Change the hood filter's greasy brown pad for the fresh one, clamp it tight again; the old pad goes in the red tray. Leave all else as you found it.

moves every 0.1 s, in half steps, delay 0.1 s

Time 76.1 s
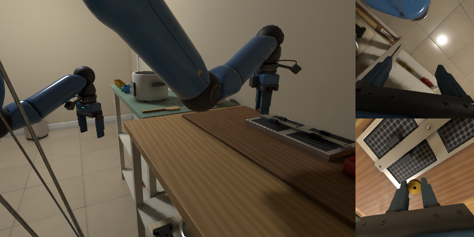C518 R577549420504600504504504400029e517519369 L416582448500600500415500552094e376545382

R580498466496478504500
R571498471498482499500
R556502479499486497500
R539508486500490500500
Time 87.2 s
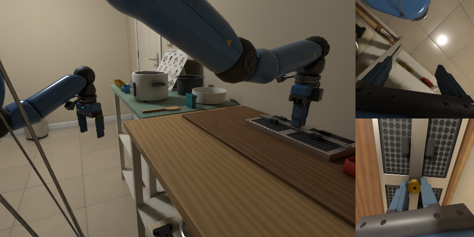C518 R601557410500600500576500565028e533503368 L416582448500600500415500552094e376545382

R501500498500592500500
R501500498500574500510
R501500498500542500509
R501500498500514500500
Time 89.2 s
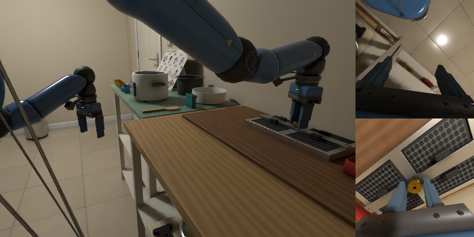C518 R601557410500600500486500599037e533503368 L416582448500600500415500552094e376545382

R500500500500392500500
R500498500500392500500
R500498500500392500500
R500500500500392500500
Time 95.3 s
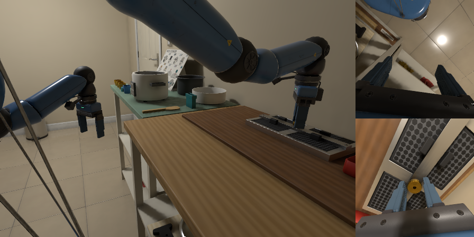C518 R601557410500600500527500596037e533503368 L416582448500600500415500552094e376545382

R500500500500392500500
R500498500500392500500
R501498498500390500500
R501500498500390500500
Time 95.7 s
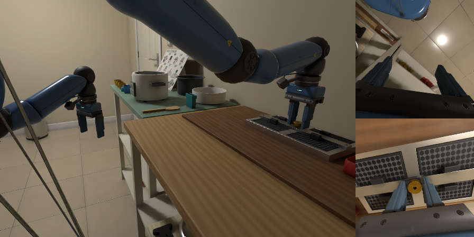C518 R601557410500600500447500585037e533503367 L416582448500600500415500552094e376545382

R500500500500392500500
R499500502500392500500
R500498500500392500500
R498498499501392498500
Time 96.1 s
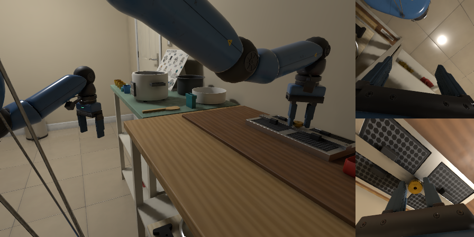C518 R601557410499600500402499517037e534503368 L416582448500600500415500552094e376545382

R498500499501392498500
R500500500498392499500
R502498501498392499500
R500500500500392500500
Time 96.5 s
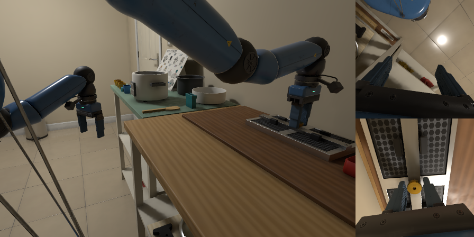C518 R601557410500600500421500439037e533503368 L416582448500600500415500552094e376545382

R498500499500392500500
R498500499500394500500
R500500500500408500500
R500498500500428500481
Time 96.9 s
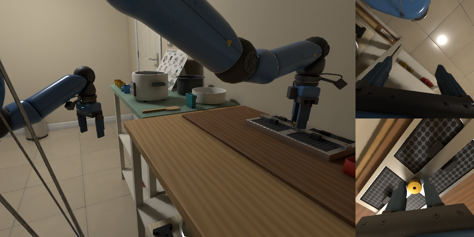C518 R601557410500600500491500400037e533503368 L416582448500600500415500552094e376545382

R500498500500460500500
R500500500500486500500
hold
hold
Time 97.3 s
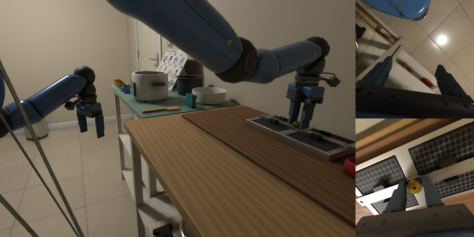C518 R601557410500600500526500403033e533503368 L416582448500600500415500552094e376545382

hold
hold
hold
R501500498500530500500
R501500498500564500500
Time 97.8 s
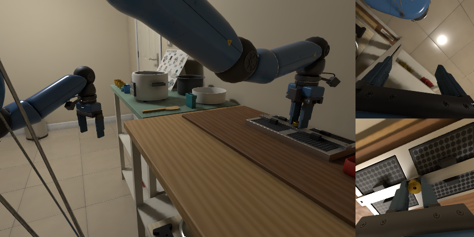C518 R601557410500600500522500403029e533503368 L416582448500600500415500552094e376545382

R500500500500586500500
R500500500500600500500
R500500500500606500500
R500500500500608500500
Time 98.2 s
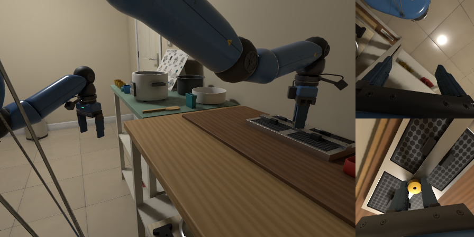C518 R601557410500600500455500411029e533503368 L416582448500600500415500552094e376545382

R500500500500608500500
R500500500500608500500
R500500500500610500500
R500500500500608500500
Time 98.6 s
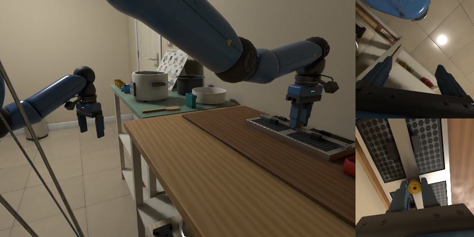C518 R601557410500600500404500473029e533503368 L416582448500600500415500552094e376545382

R500500500500608500500
R500500500500608500500
R501500498500608500500
R501500498500608500500
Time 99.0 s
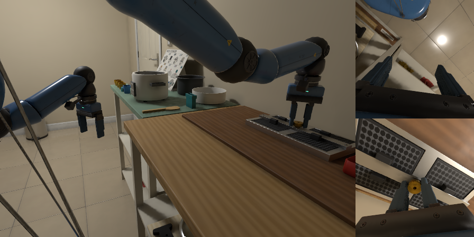C518 R601557410500600500415500553029e533503368 L416582448500600500415500552094e376545382

R500500500500608500500
R500500500500608500500
R500500500500610500500
R501500498500610500500
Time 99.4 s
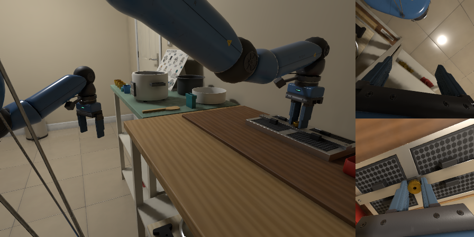C518 R601557410500600500482500598029e533503368 L416582448500600500415500552094e376545382

R501500498500608500500
R501500498500608500500
R501500498500608500500
R501500498500608500500
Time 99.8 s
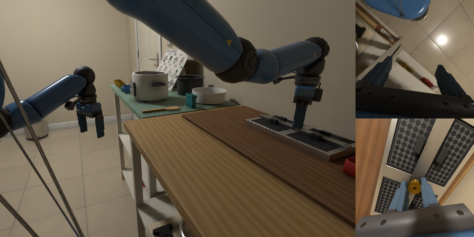C518 R601557410500600500561500580029e533503368 L416582448500600500415500552094e376545382

R501500498500608500500
R501500498500606500500
R501500498500594500500
R501500498500574500510
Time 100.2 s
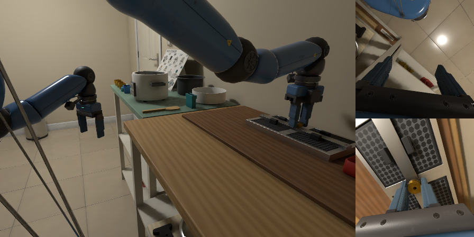C518 R601557410500600500599500511029e533503368 L416582448500600500415500552094e376545382

R501500498500542500508
hold
hold
R500498500500494500500
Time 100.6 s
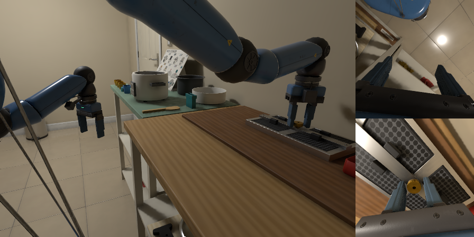C518 R601557409500600500599500485039e533503367 L416582448500600500415500552094e376545382

R497498501500470500500
R497498501500440500500
R500500500500416500500
R500500500500400500500
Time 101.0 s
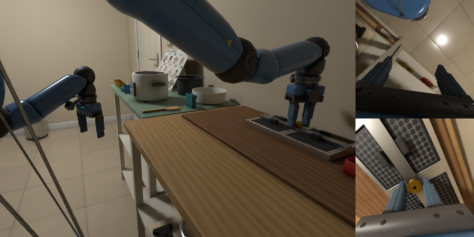C518 R601557410500600500599500517037e533503367 L416582448500600500415500552094e376545382

R500500500500392500500
R500500500500390500500
R500498500500392500500
R500498500500392500500
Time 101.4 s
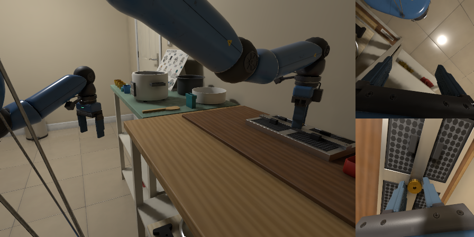C518 R601557410500600500555500584037e533503368 L416582448500600500415500552094e376545382

R500500500500392500500
R498500499500392500500
R498498499500392500500
R500500500500392500500
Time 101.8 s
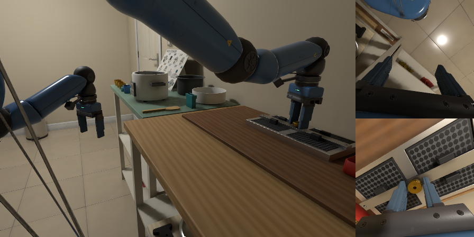C518 R601557410500600500475500597037e533503368 L416582448500600500415500552094e376545382

R500500500500392500500
R500498500500392500500
R500498500500392500500
R500500500500392500500
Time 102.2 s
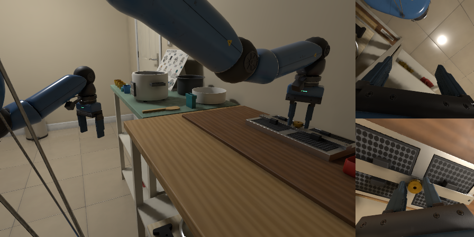C518 R601557410500600500412500547037e533503368 L416582448500600500415500552094e376545382

R500500500500392500500
R500500500501392498500
R500498500501392498500
R498500499500392500500
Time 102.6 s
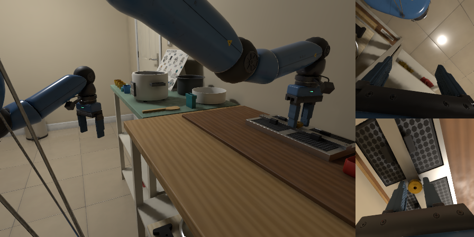C518 R601557410500600500406500466037e533503367 L416582448500600500415500552094e376545382

R498500499498392499500
R500500500500392500500
R500498500500392500500
R501498498500394500500
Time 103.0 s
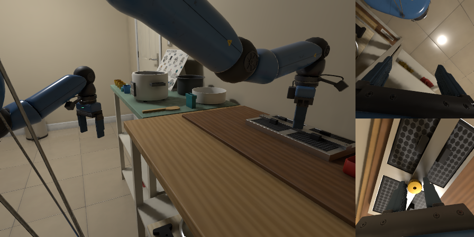C518 R601557410500600500461500408037e533503368 L416582448500600500415500552094e376545382

R500500500500408500500
R500500500501428498481
R500498500501458498500
R498500499500486500500
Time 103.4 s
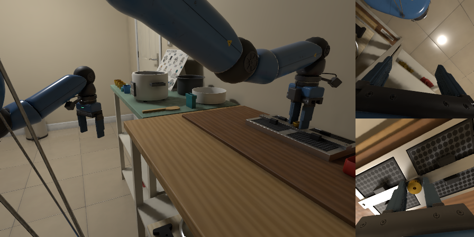C518 R601557410500600500523500403036e533503367 L416582448500600500415500552094e376545382

hold
hold
hold
R500500500500530500500
R500500500500564500500
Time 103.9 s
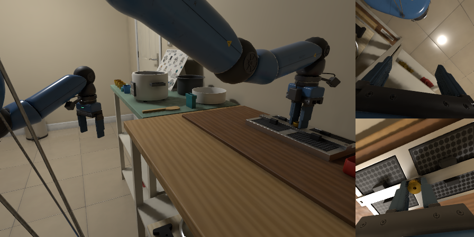C518 R601557410500600500522500403029e533504367 L416582448500600500415500552094e376545382

R500500500500586500500
R500500500500600500500
R500500500500606500500
R500500500502608501500
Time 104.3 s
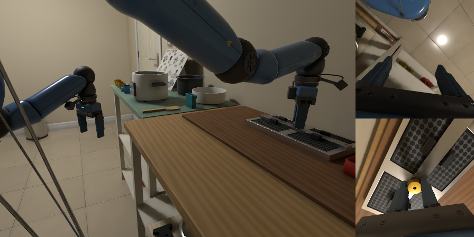C518 R601557410500600500455500411029e533504367 L416582448500600500415500552094e376545382

R500500500502608501500
R500500500502610501500
R500500500502610501500
R500500500500608500500
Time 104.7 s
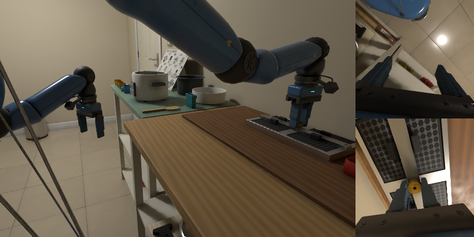C518 R601557410500600500404500473029e533504367 L416582448500600500415500552094e376545382

R500500500500608500500
R500500500502608501500
R500500500502608501500
R500502500500608500500
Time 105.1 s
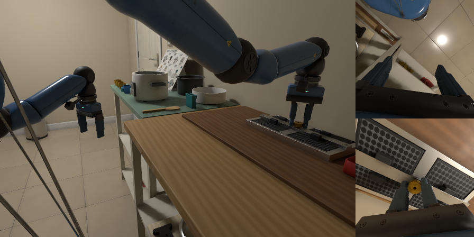C518 R601557410500600500415500553029e533504367 L416582448500600500415500552094e376545382

R500502500500608500500
R500502500502608501500
R500502500502608501500
R500502500502608501500
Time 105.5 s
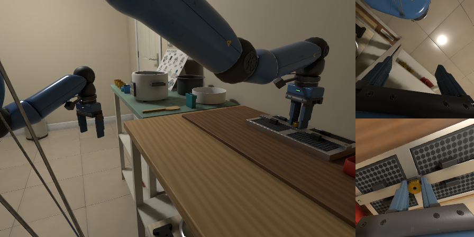C518 R601558410500600500482500598029e533504368 L416582448500600500415500552094e376545382

R500502500502608501500
R500502500502608501500
R500502500502610501500
R501502498502610501500
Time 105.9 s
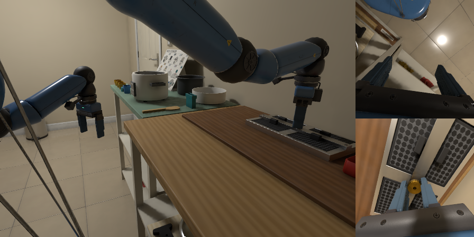C518 R601558410500600500561500580029e533503368 L416582448500600500415500552094e376545382

R501502498502608501500
R501502498500606500500
R501502498500592500500
R501502498500574500500
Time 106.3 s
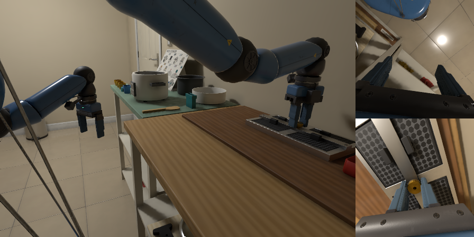C518 R601558410500600500599500511029e533503368 L416582448500600500415500552094e376545382

R500502500500544500500
hold
hold
R500502500500512500500
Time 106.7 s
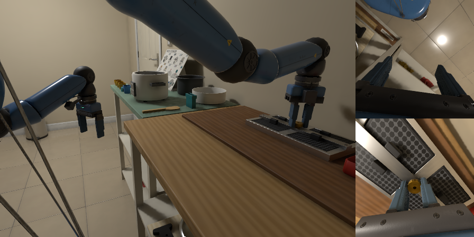C518 R601558410500600500599500486028e533503367 L416582448500600500415500552094e376545382

R500502500500524500500
R500502500500532500500
R500502500500538500500
R500502500500540500500
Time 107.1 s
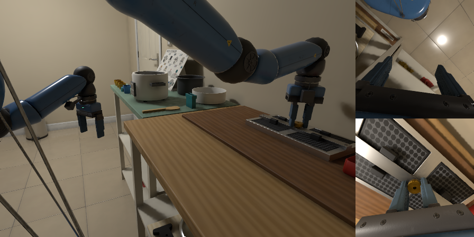C518 R601558410500600500595500469028e533503367 L416582448500600500415500552094e376545382

R500502500500540500500
R500502500500536500500
R500502500500530500500
R500502500500520500500
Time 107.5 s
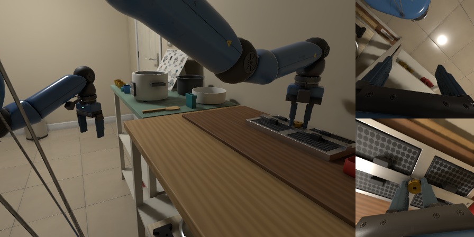C518 R601558410500600500584500446029e533504367 L416582448500600500415500552094e376545382

hold
hold
R500502500500502500515
hold
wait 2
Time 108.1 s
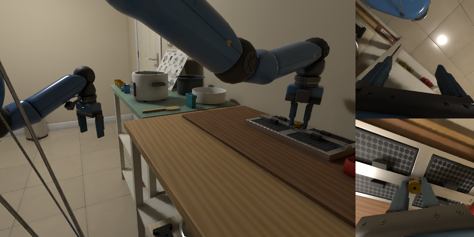C518 R601558410500600500581500442029e533504367 L416582448500600500415500552094e376545382

hold
hold
R500494500
R500476500
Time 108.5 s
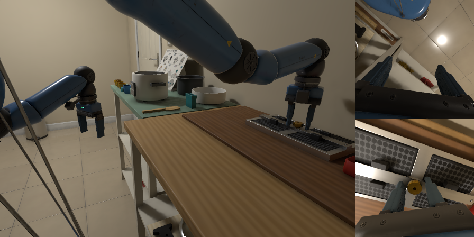C518 R601558410500600500581500441044e533504367 L416582448500600500415500552094e376546382

R497458496500496500508
R487444491503482495500
R472436484506466488520
R461446476507452481500
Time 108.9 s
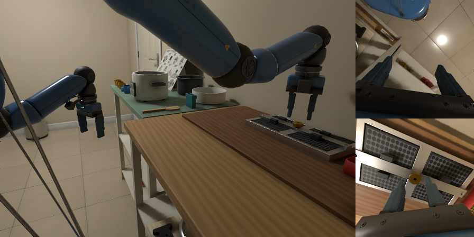C518 R599548409503600502586498449048e532506367 L416582448500600500415500552094e376545382

R451466468506440476500
R446478466503432472513
R444480465501428467500
R442478464498426463512
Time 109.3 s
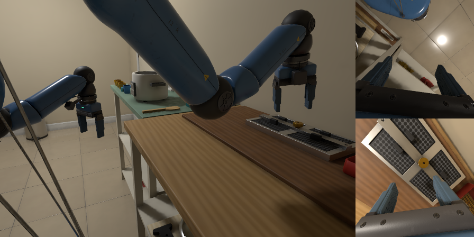C518 R588540402520597512598481492077e520522360 L416582448500600500415500552094e376546382

R440478463493426465500
R445480467490436470505
R459486475491454478500
R476492486493472487500
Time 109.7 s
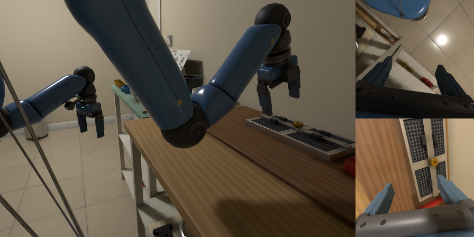C518 R576536394535591522582459540094e506534350 L416582448500600500415500552094e376545382

R492496494496486496500
R498500499498496499500
hold
hold
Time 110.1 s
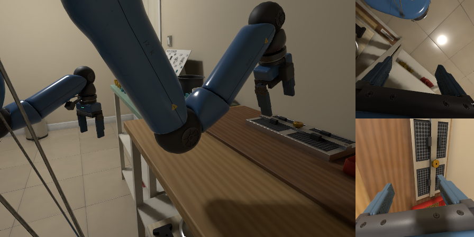C518 R574535393537590523576457549094e503536348 L416582448500600500415500552094e376545382

hold
hold
hold
hold
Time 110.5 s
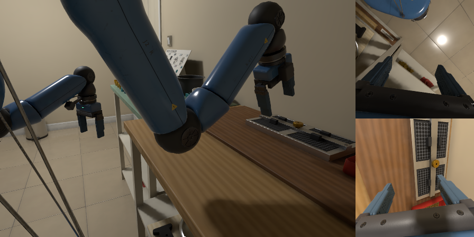C518 R574535393537590523576457549094e503536349 L416582448500600500415500552094e376545382

hold
hold
hold
hold
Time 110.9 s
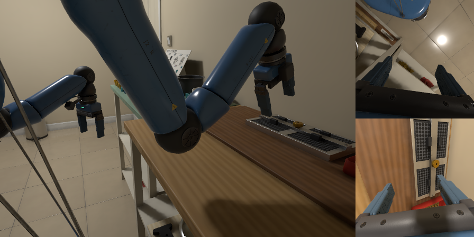C518 R574535393537590523576457549094e503536349 L416582448500600500415500552094e376545382

hold
hold
hold
hold
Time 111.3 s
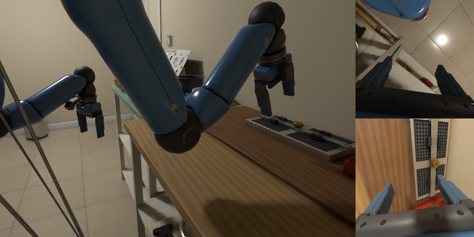C518 R574535393537590523576457549094e503536349 L416582448500600500415500552094e376545382

done
